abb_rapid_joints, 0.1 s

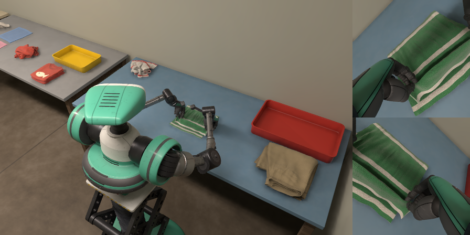R joints 53 20 -46 70 36 -73 28, 609 -110 48, -21 5 -98, 97 10 -21, 0, tips 14 45 122, 22 57 126, 1 52 125, -12 47 122, -27 49 109. L joints 52 15 -43 68 32 -74 25, 608 89 47, -22 -4 -98, -97 14 21, 0, tips 14 -50 120, 24 -58 126, 4 -60 127, -13 -50 122, -27 -52 109. Torso joints 276. Base. Camera -497 -650 1296, 60 41 -68, 55 -84 -3
T_ROB_R: MoveAbsJ [53.1,19.6,-45.9,69.9,36.0,-72.6,28.1], vmax, fine, tool0;
T_ROB_R: g_MoveTo 0.0;
T_ROB_R: Set_thumb [14.1,45.5,121.8];
T_ROB_R: Set_index [21.5,56.8,126.4];
T_ROB_R: Set_middle [1.1,51.8,125.1];
T_ROB_R: Set_ring [-12.4,47.4,121.7];
T_ROB_R: Set_little [-27.4,49.2,109.3];
T_ROB_L: MoveAbsJ [52.0,15.4,-42.8,68.5,32.5,-73.7,25.0], vmax, fine, tool0;
T_ROB_L: g_MoveTo 0.0;
T_ROB_L: Set_thumb [13.6,-49.7,120.1];
T_ROB_L: Set_index [23.7,-57.5,125.7];
T_ROB_L: Set_middle [4.1,-59.7,127.0];
T_ROB_L: Set_ring [-12.9,-49.6,121.9];
T_ROB_L: Set_little [-27.4,-52.1,109.4];
Set_torso [276.2];
Set_base [0.0,0.0,0.0];

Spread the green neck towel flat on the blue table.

T_ROB_R: MoveAbsJ [52.4,19.2,-46.2,68.2,35.4,-70.7,27.7], vmax, fine, tool0;
T_ROB_R: Set_thumb [21.3,80.2,99.8];
T_ROB_R: Set_index [19.2,29.4,113.1];
T_ROB_R: Set_middle [4.9,40.4,119.0];
T_ROB_R: Set_ring [-12.4,48.1,121.7];
T_ROB_R: Set_little [-27.3,49.6,109.3];
T_ROB_L: MoveAbsJ [51.1,15.1,-43.0,66.9,32.0,-71.7,24.6], vmax, fine, tool0;
T_ROB_L: Set_thumb [20.2,-78.3,101.7];
T_ROB_L: Set_index [19.7,-34.6,114.9];
T_ROB_L: Set_middle [4.6,-43.0,118.8];
T_ROB_L: Set_ring [-12.8,-50.4,121.9];
Set_base [0.0,-0.1,0.0];
